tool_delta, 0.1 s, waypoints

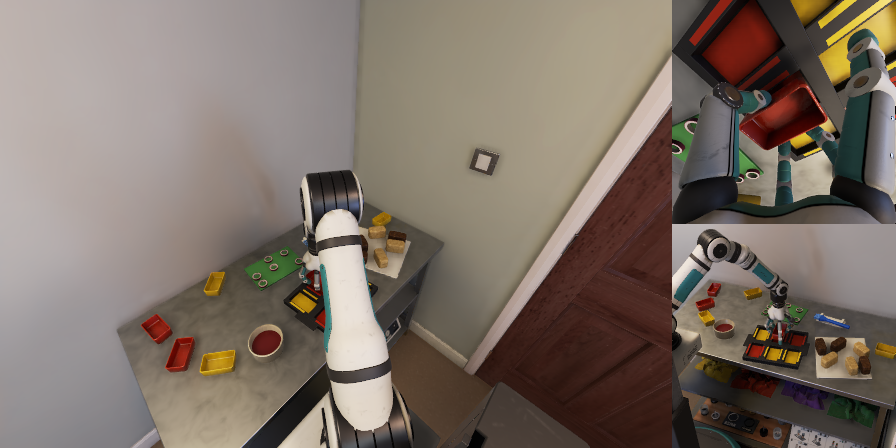R -66 800 673, 0 100 0, -61 0 -80, 58, tips 0 -38 146, 98 -32 141, 21 30 146, -21 30 146, -97 -32 141. Base. Camera 866, 0 62 78, 100 0 0

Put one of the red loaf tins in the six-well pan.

R500500502500500500485t500506498i500500500m498497499r501497499l500500500 B500500500
